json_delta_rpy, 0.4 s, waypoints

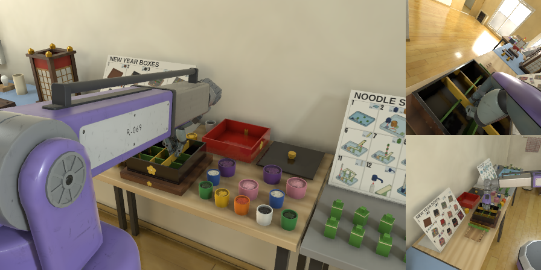R 677 191 73, -4 -5 -100, -26 96 -4, 0, tips 15 41 122, 20 56 121, 4 53 122, -12 50 119, -28 52 106. Base. Camera -119 -336 619, 79 42 -45, 47 -88 0

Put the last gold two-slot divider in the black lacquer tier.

{"arm": {"position": {"x": -0.7, "y": -0.2, "z": -8.0}, "rotation": {"roll": -0.4, "pitch": -0.3, "yaw": -0.5}, "grip": 0.01, "thumb": {"thumb_x": -1.0, "thumb_y": 20.0, "thumb_z": -10.0}, "index": {"index_x": -0.1, "index_y": -13.6, "index_z": -4.9}, "middle": {"middle_x": 1.0, "middle_y": -3.0, "middle_z": -1.0}, "ring": {"ring_x": 0.4, "ring_y": -2.1, "ring_z": -0.9}, "little": {"little_x": 0.0, "little_y": -0.1, "little_z": 0.0}}}
